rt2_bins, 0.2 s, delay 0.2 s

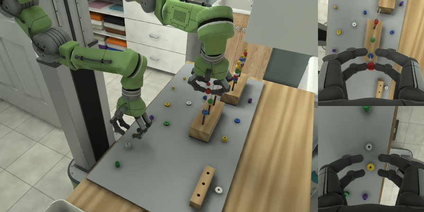R 361 -234 47, 2 -19 -98, -99 -12 0, 27, tips 18 -22 130, 18 22 131, -18 22 130, -18 -21 130. L 567 -75 210, -4 36 -93, 99 12 0, 13, tips 18 15 131, 18 -14 131, -18 -15 131, -18 15 131. Base. Camera 713 -689 649, -36 68 -64, 88 47 0

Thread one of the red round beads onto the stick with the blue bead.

0 128 128 128 128 128 128 199 128 128 128 128 128 128 128 128 128 128 128 128 128 129 123 128 128 128 228 128 128 128 128 128 128 128 128 128 128 128 128 128 128 128
